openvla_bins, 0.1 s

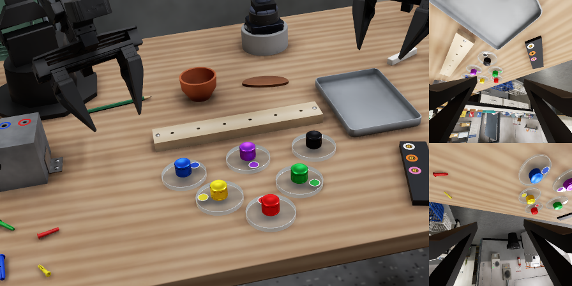R -136 -40 760, 42 90 -5, 84 -37 41, 66. L 256 -150 857, -36 93 2, 77 31 -55, 66. Camera 1258, -9 -81 -57

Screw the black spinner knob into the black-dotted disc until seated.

done
